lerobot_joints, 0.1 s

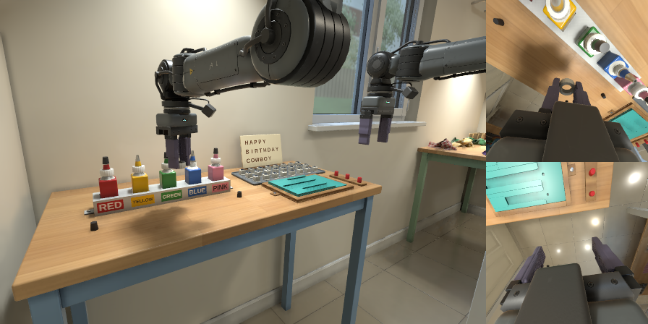R joints -38 -1 1 131 -2 -94 0, 219 -250 180, 0 0 -100, 0 -100 0, 94. L joints -1 0 5 94 -1 -94 22, 429 279 127, 0 0 -100, 45 -90 0, 29. Torso joints 692. Base. Camera -165 485 269, 81 -55 -22, -56 -83 2
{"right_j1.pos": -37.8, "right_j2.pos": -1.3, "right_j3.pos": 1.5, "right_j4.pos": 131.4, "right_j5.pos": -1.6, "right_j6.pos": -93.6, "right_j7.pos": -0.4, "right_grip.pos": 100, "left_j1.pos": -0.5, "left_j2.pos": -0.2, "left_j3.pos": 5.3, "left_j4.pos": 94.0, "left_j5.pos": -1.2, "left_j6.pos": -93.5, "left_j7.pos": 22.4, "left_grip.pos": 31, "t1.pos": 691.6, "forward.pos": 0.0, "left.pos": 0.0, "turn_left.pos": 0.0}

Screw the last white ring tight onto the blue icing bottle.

{"right_j1.pos": -37.8, "right_j2.pos": -1.3, "right_j3.pos": 1.5, "right_j4.pos": 131.4, "right_j5.pos": -1.6, "right_j6.pos": -93.6, "right_j7.pos": -0.4, "right_grip.pos": 100, "left_j1.pos": 3.0, "left_j2.pos": 0.9, "left_j3.pos": -0.8, "left_j4.pos": 92.2, "left_j5.pos": 12.1, "left_j6.pos": -95.3, "left_j7.pos": 41.7, "left_grip.pos": 24, "t1.pos": 691.6, "forward.pos": 0.2, "left.pos": -0.1, "turn_left.pos": 0.0}
